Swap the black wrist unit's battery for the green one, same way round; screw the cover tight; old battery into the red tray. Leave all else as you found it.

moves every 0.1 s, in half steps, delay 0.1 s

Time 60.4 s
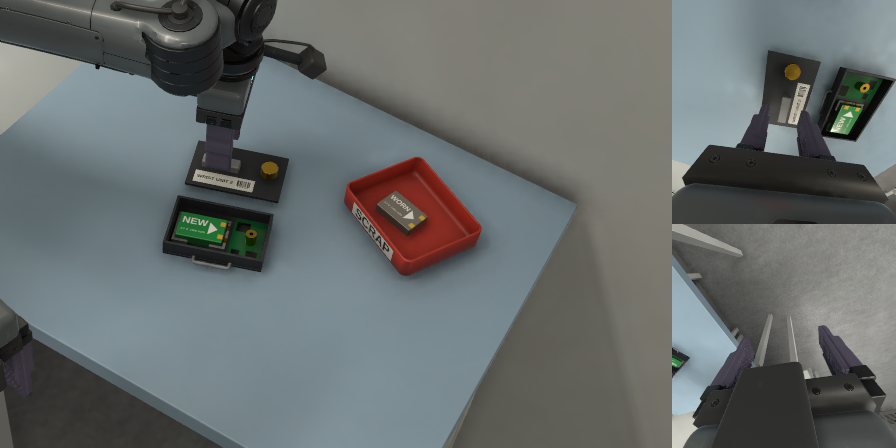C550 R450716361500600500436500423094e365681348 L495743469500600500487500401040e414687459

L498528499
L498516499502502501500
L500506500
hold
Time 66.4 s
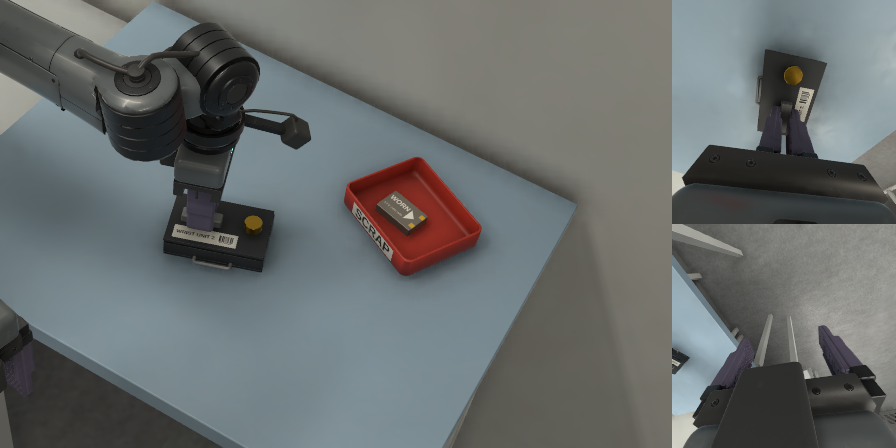C550 R450716361500600500436500423094e365681348 L492742444500600500488500401013e413686463

hold
hold
L498504499
L498506499500500500517
hold
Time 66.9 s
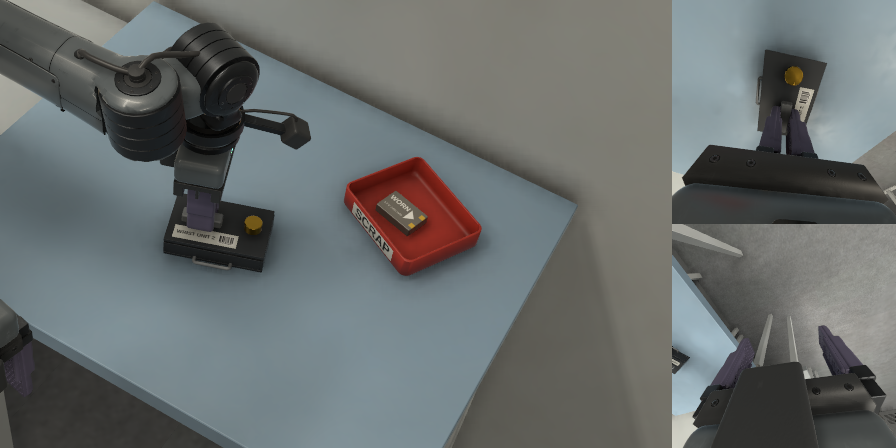C550 R450716361500600500436500423094e365681348 L491743444500600500488500401013e413686462

hold
hold
L500502500
hold
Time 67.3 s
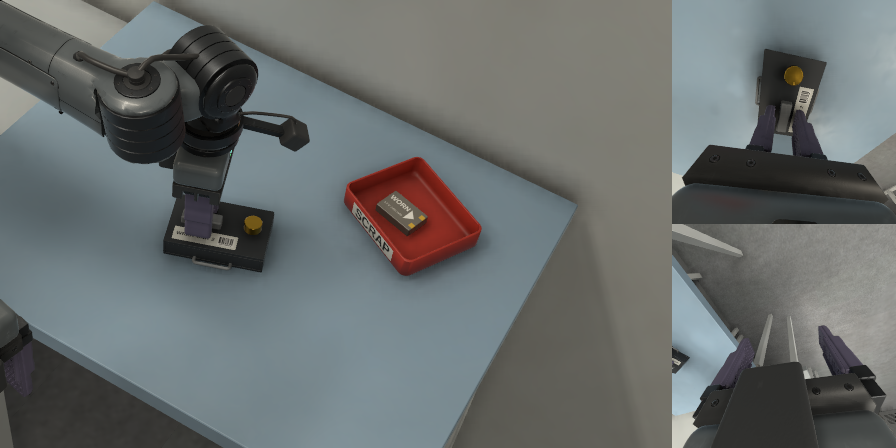C550 R450716361500600500436500423094e365681348 L491743443500600500488500401030e413686461

hold
L500500500
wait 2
L517498499
L535496496
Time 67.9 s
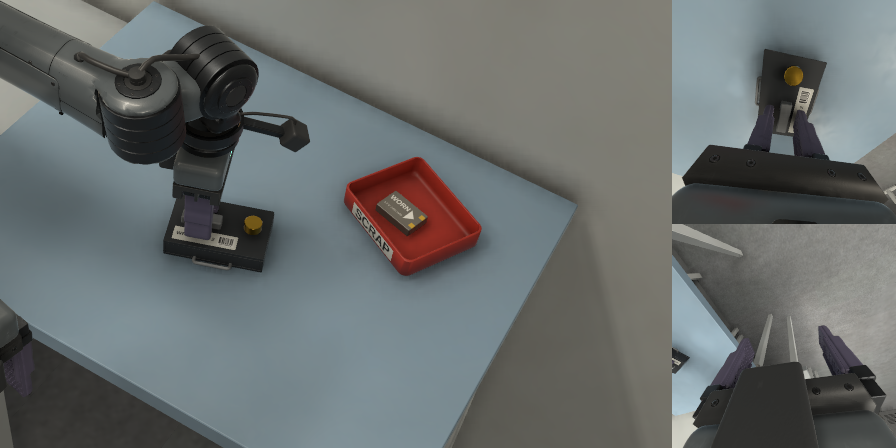C550 R450716361500600500436500423094e365681348 L492743444500600500488500401030e414686461

L552492493
L559492493
L548494495
L528496497500496500500
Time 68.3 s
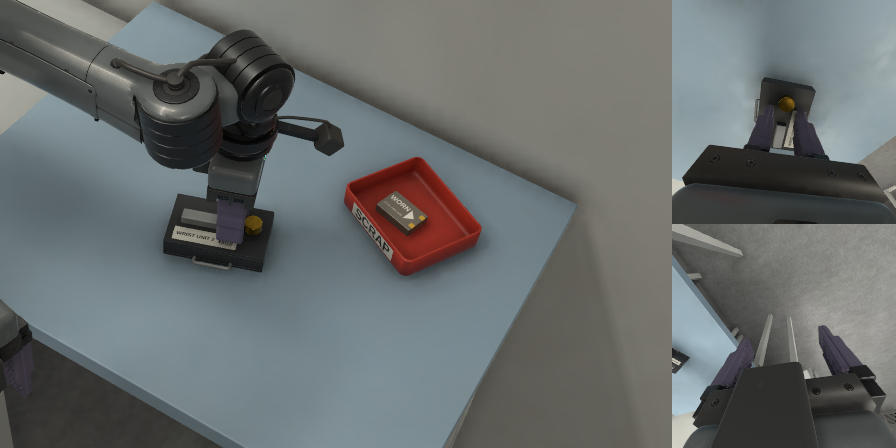C550 R450716361500600500436500423094e365681348 L503742442500600500488500401030e424686457

L510498499500474500500
L502500501501450498500
L500500500501440498500e506498502
L500500500500444500500e500500500
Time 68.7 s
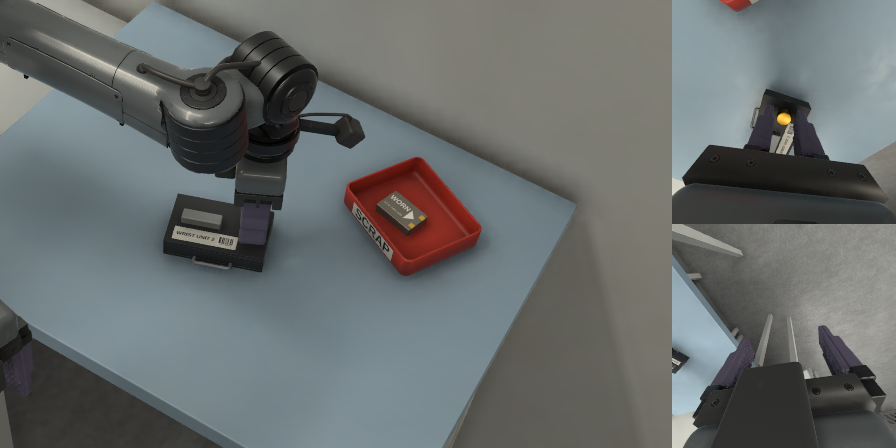C550 R450716361500600500436500423094e365681348 L505741442500600500514500401030e427685457

L500500500500466500500
L500500500500488500500
hold
L500500500500500500470
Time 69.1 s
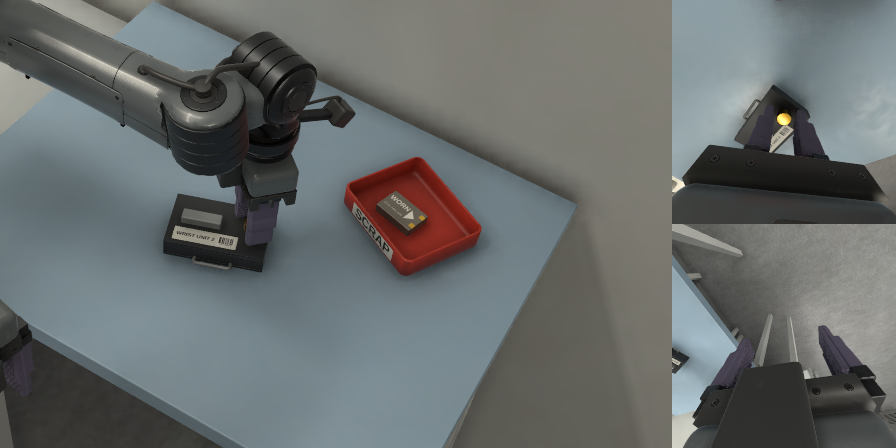C550 R450716361500600500436500423094e365681348 L505741442500600500535500406030e427685457

hold
hold
hold
hold
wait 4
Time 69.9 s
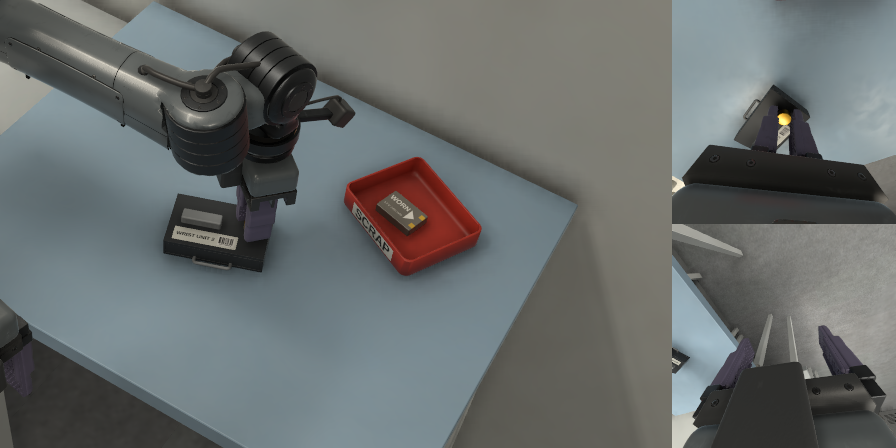C550 R450716361500600500436500423094e365681348 L505741442500600500535500406018e427685457

hold
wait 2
L500502500500518500500
L500504500500538500500
L500506500500568500500
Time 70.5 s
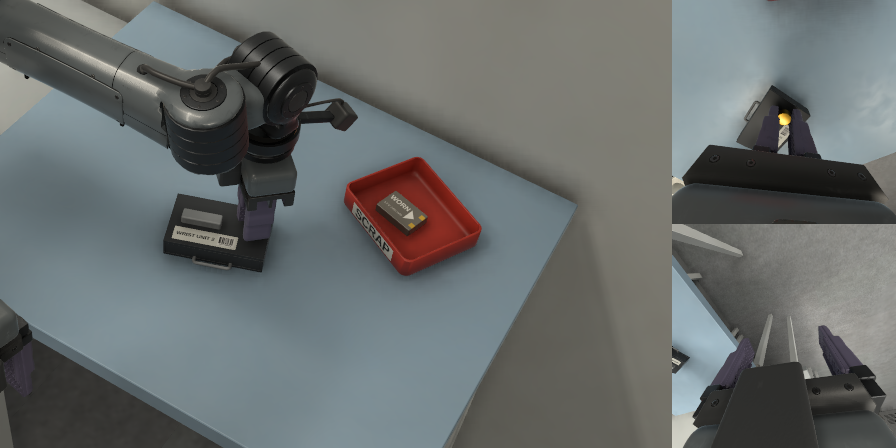C550 R450716361500600500436500423094e365681348 L505741442500600500522500402018e426686456

L500506500500596500500
L500506500500608500500
L500506500500610500500
L500506500500610500500
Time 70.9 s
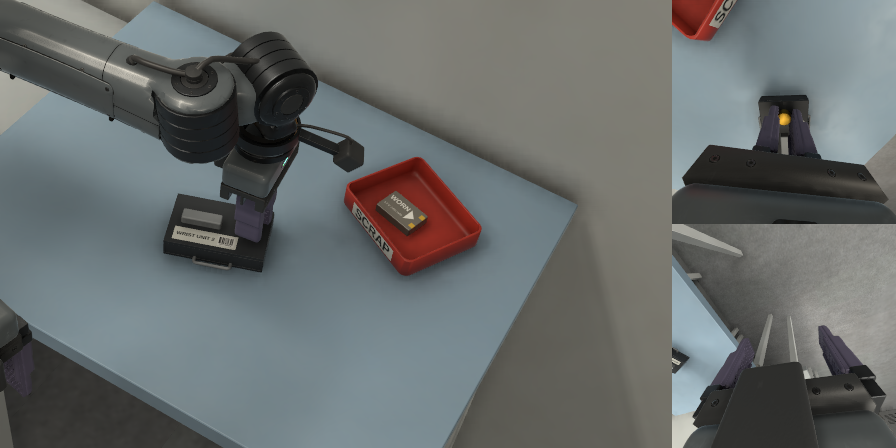C550 R450716361500600500436500423094e365681348 L505741442500600500447500415018e421686455

L500506500500610500500
L500506500500610500500
L500506500500608500500
L500506500500610500500
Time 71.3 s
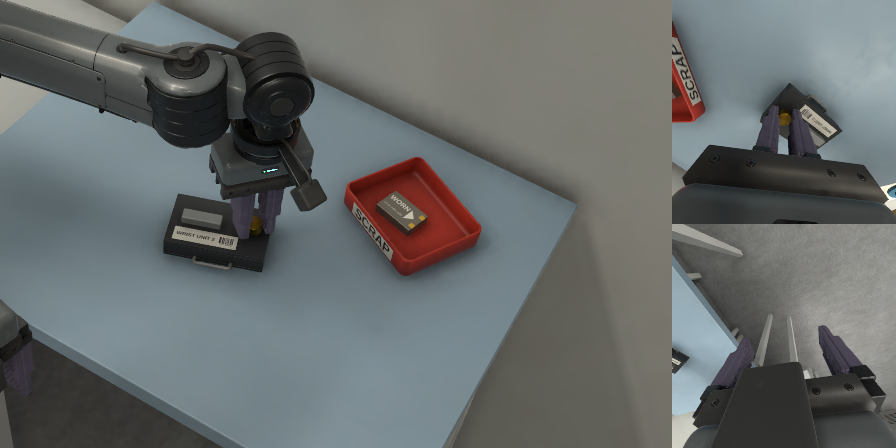C550 R450716361500600500436500423094e365681348 L505741442500600501402500481018e418687453

L500506500499610502500
L500506500499610502500
L500506500500610500500
L500506500500610500500
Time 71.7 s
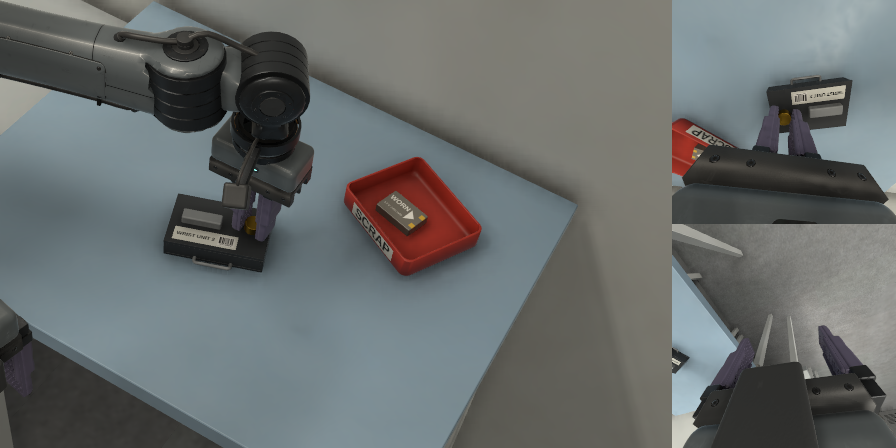C550 R450716361500600500436500423094e365681348 L505741442500600500420500560018e416687451

L500506500500610500500
L500506500500610500500
L500506500500610500500
L500506500500610500500
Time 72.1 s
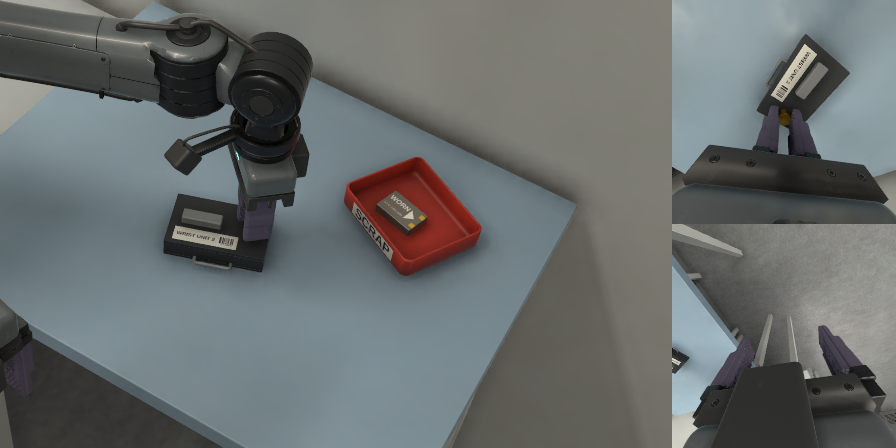C550 R450716361500600500436500423094e365681348 L505741442500600500491500600018e415687448

L500506500500610500500
L500506500500610500500
L500506500500610500500e519498486
L500506500500610500500
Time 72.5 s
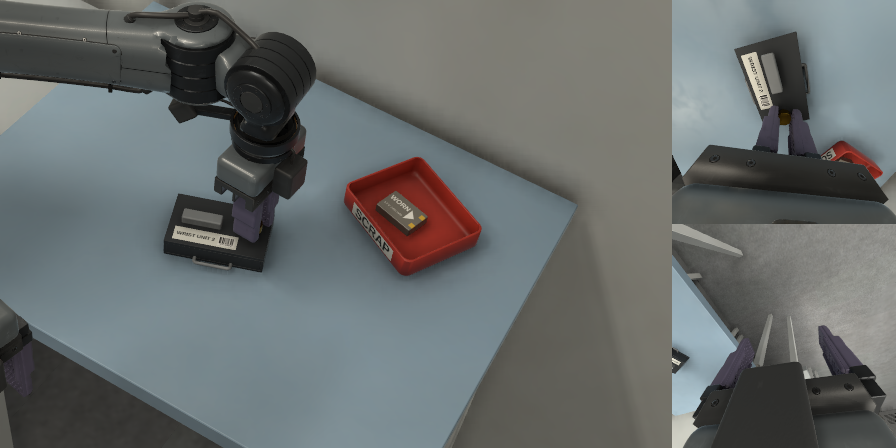C550 R450716361500600500436500423094e365681348 L505741442500600500568500573018e418687445

L500506500500608500500
L500506500500610500500
L500506500500610500500
L500506500500610500500
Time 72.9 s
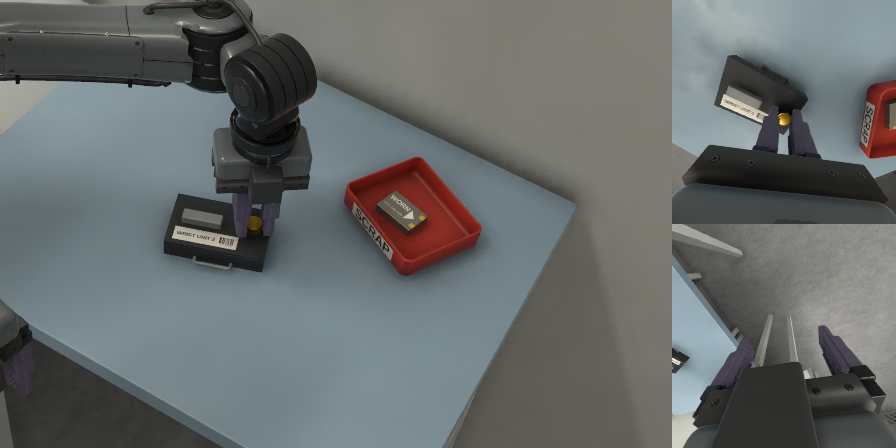C550 R450716361500600500436500423094e365681348 L505741442500600500600500499018e422686442

L500506500500610500500
L500506500500610500500e508498503
L500506500500610500500e499500509
L500506500500610500500e496502510
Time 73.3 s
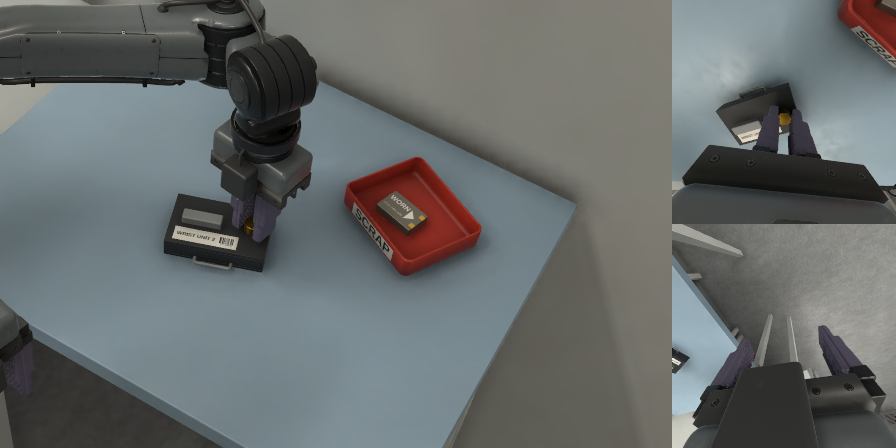C550 R450716361500600500436500423094e365681348 L506741442500600500566500425018e425685441

L498506499500610500500e497502508
L498506499500610500500e499502509
L498506499500602500512e499500509
L500506500500564500500
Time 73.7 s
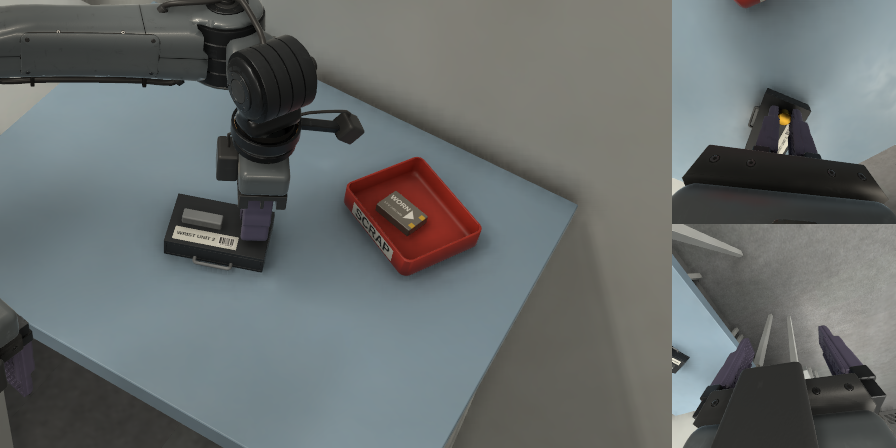C550 R450716361500600500436500423094e365681348 L506742442500600500492500400018e425685441

hold
hold
hold
L499500502
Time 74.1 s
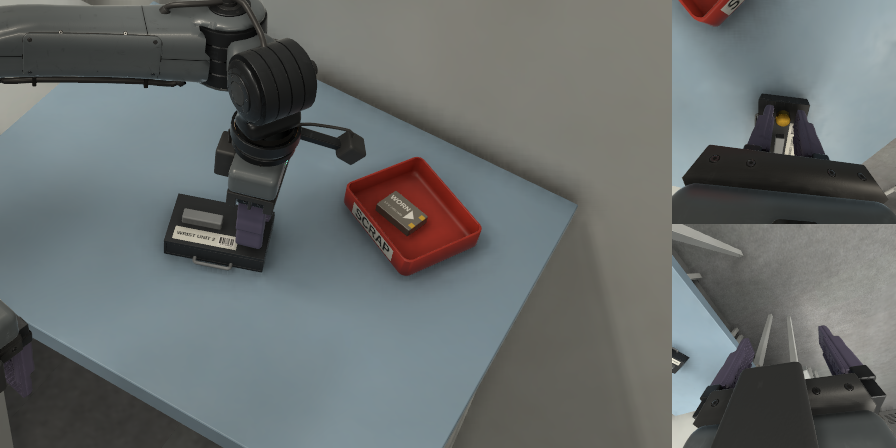C550 R450716361500600500436500423094e365681348 L506742442500600500482500402030e426686442

hold
hold
hold
L500500500500454500500
L500500500500408500500
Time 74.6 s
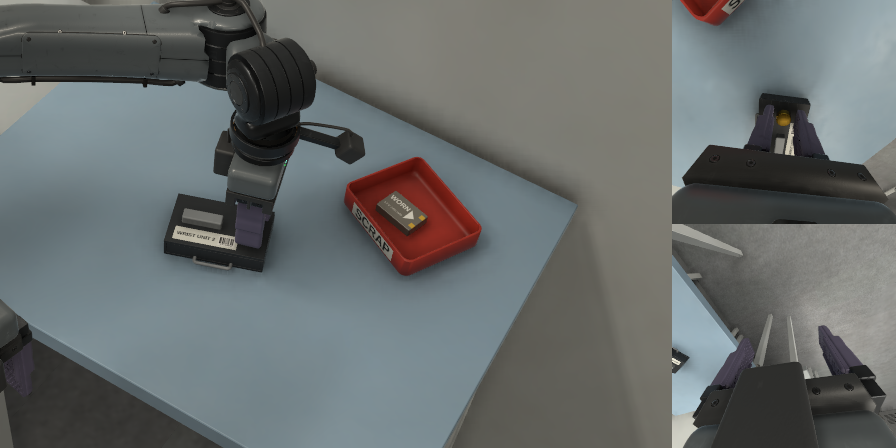C550 R450715361500600500436500423094e365681348 L505742442500600500487500401030e424686442

L500500500500394500500
L500500500501392498500
L500498500501392498500
L499500502500392500500
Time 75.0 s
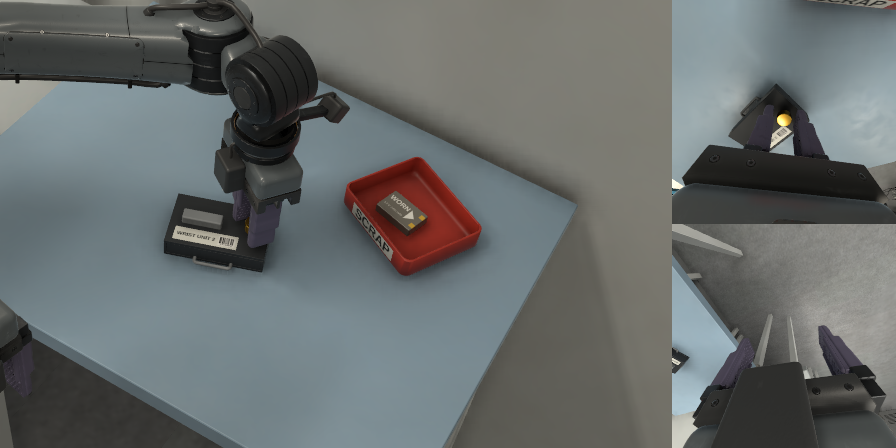C550 R450715361500600500436500423094e365681348 L505742442500600500564500423030e419686445

L500500500500392500500
L501500498500392500500
L501498498500394500500
L500500500500394500500
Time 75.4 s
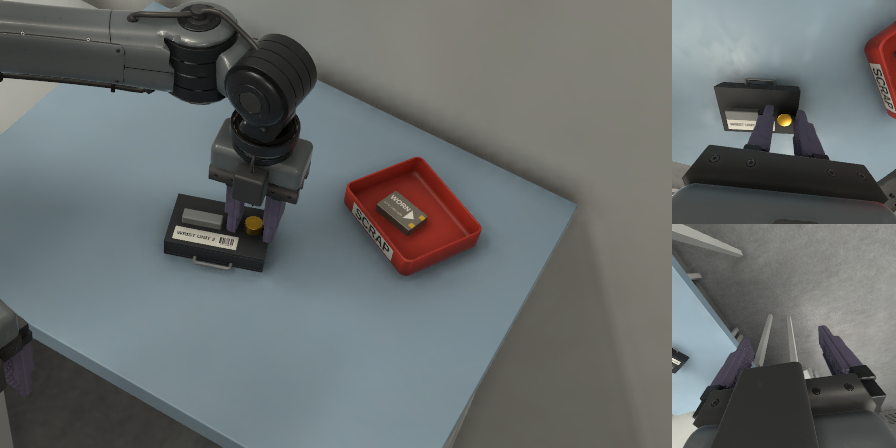C550 R450716361500600500436500423094e365681348 L506742442500600500600500495030e416687447

L499500502500392500500
L500500500500392500500
L500500500502392501500
L500500500502392501500
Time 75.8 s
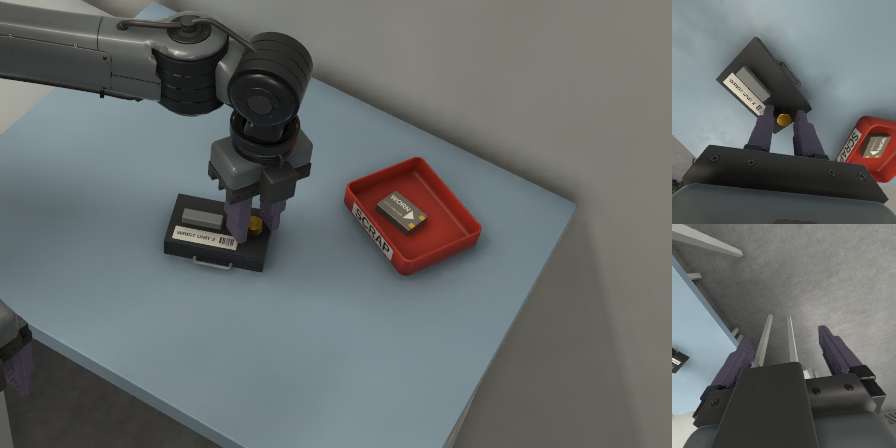C550 R450716361500600500436500423094e365681348 L505742442500600500571501571030e415687449

L500500500501394498500
L500500500501394498500
L500498500500392500500
L500498500500392500500
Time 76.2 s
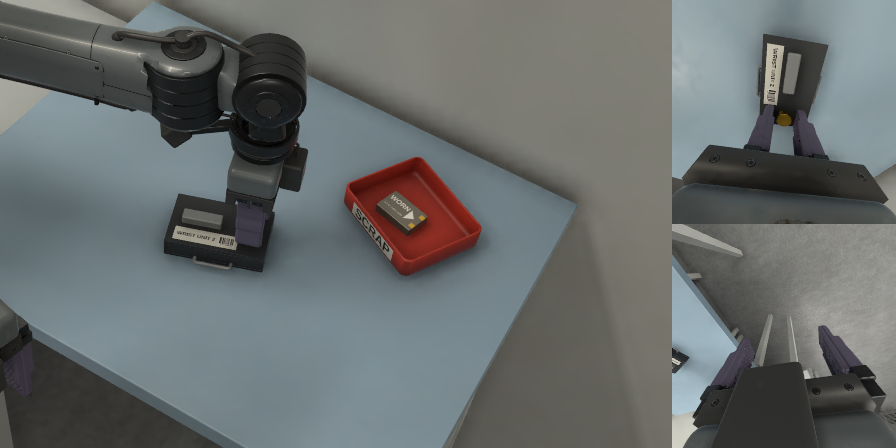C550 R450716361500600500436500423094e365681348 L505742442500600500495500600030e416687452

L500500500500392500500
L500502500500392500500
L500500500500392500500
L500498500500392500500
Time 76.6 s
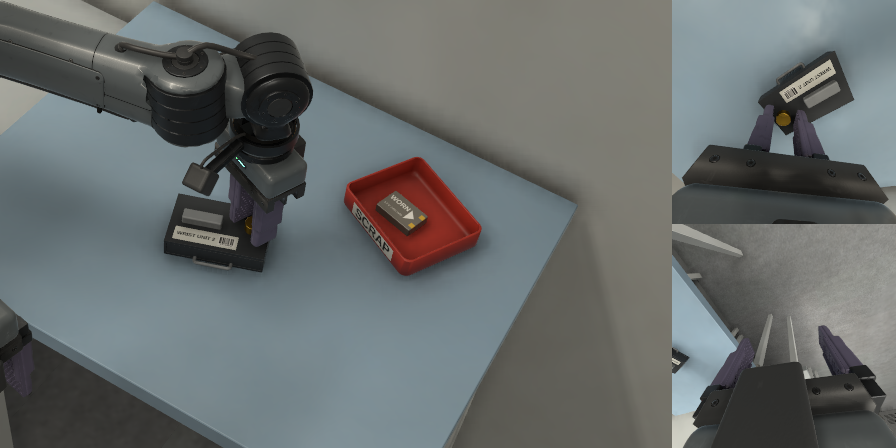C550 R450716361500600500436500423094e365681348 L505742442500600500423500563030e419687454

L502498501500394500500
L501500498500394500500
L501500498500392500500
L500500500500392500500
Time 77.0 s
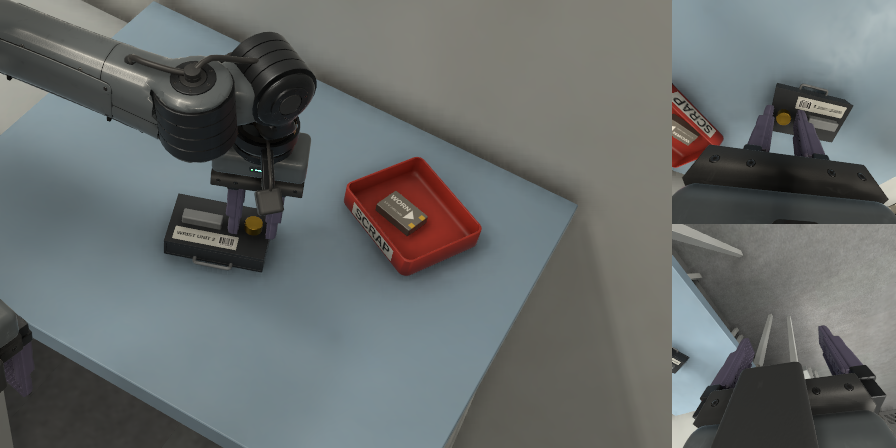C550 R450716361500600500436500423094e365681348 L505742442500600500401500486030e424686455

L499500502500392500500e519498507
L500500500500392500500e508500505
L500500500499392502500e503500502
L500500500500394500500e500500500
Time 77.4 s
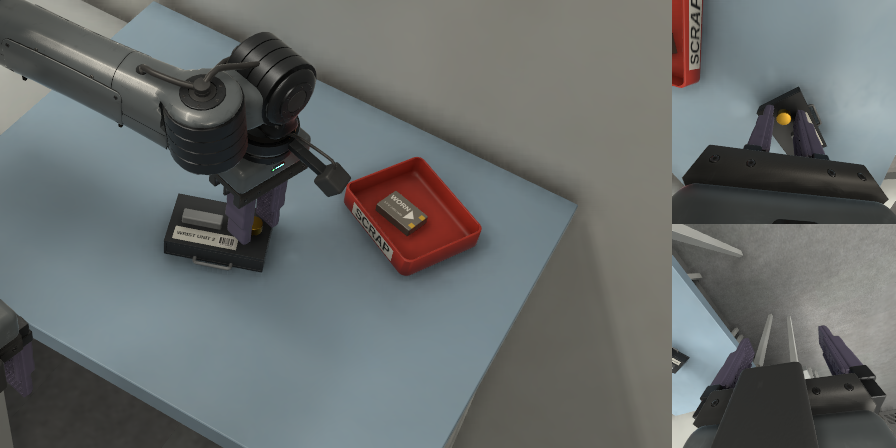C550 R450716361500600500436500423094e365681348 L505742442500600500444500417030e426686456

L500500500500392500500e499500502
L498500499500400500500e502500501
L500498500500438500500
L502500501500478500500
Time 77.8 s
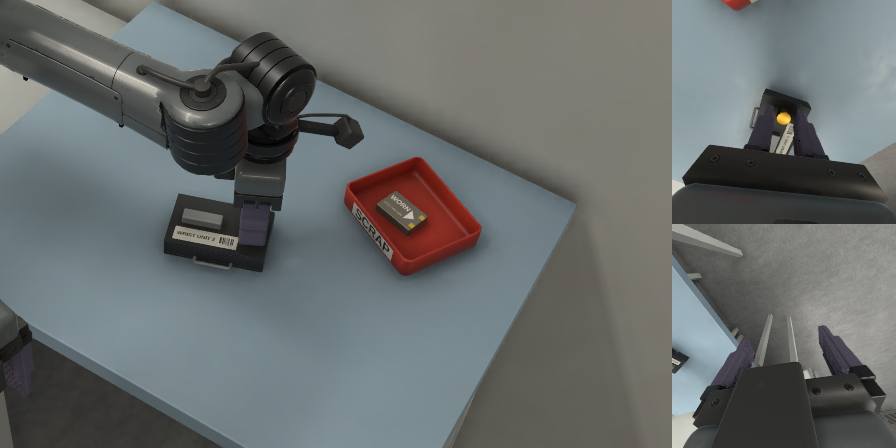C550 R450715361500600500436500423094e365681348 L505741442500600500516500401030e427685457

hold
L500500500500502500470
hold
hold
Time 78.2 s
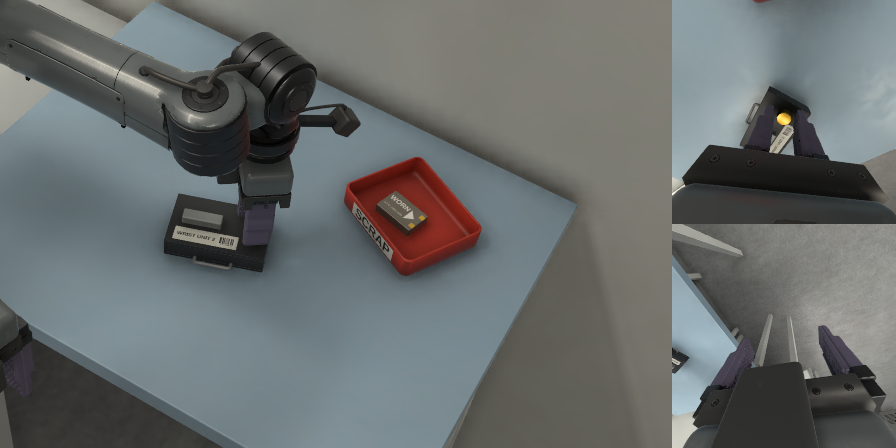C550 R450716361500600500436500423094e365681348 L505741442500600500520500402030e427685456

hold
hold
hold
L498500499500502500500
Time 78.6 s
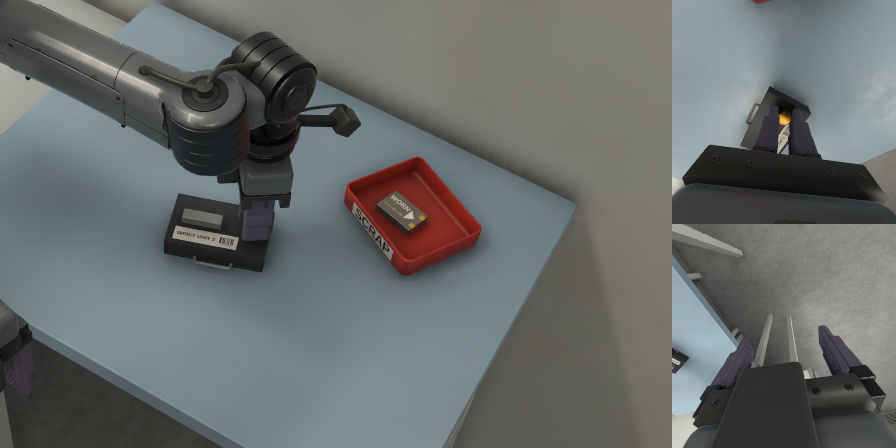C550 R450716361500600500436500423094e365681348 L506741442500600500520500402018e427685456

L498502499500516500500
L500506500500536500500
L500506500500566500500
L500506500500594500500
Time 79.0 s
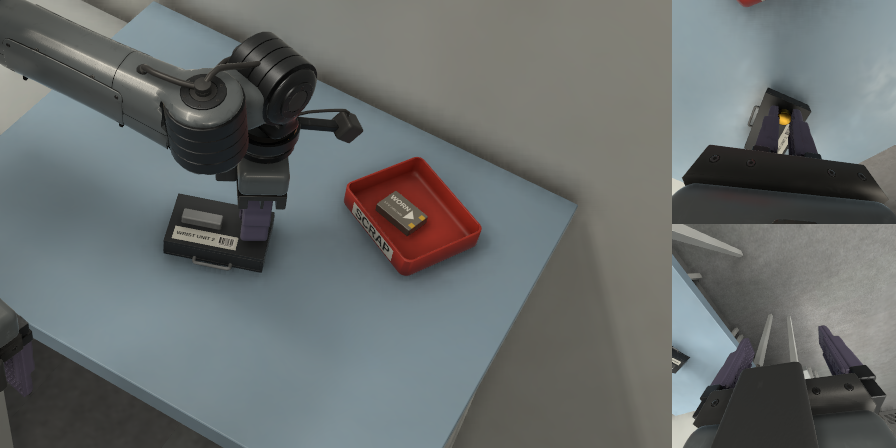C550 R450716361500600500436500423094e365681348 L505741442500600500500500400018e425686456

L500506500500606500500
L500506500500610500500
L500506500500610500500
L500506500500610500500
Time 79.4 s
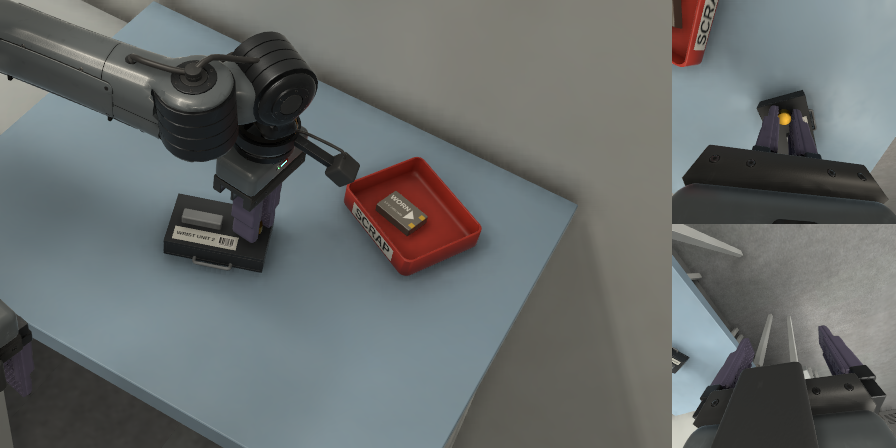C550 R450716361500600500436500423094e365681348 L505741442500600500428500431018e420687454

L500506500500610500500
L500506500500610500500
L500506500500608500500
L500506500500608500500
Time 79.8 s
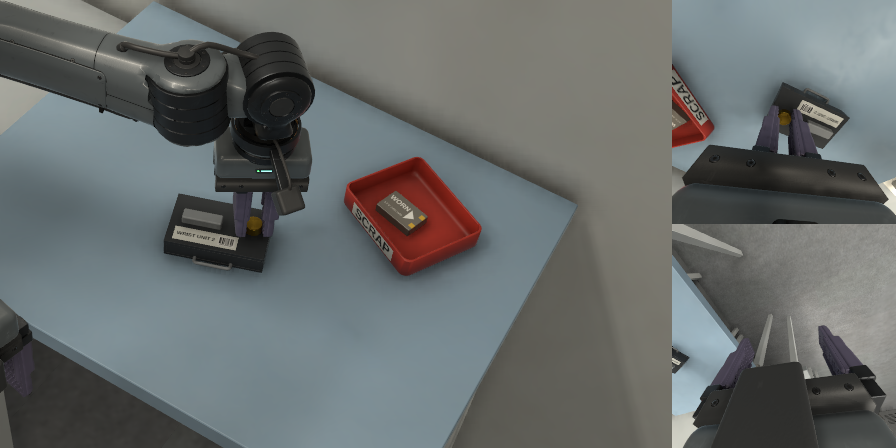C550 R450716361500600500436500423094e365681348 L506742442500600500400500507018e417687452

L500506500500610500500
L500506500500610500500
L500506500500610500500
L500506500500610500500
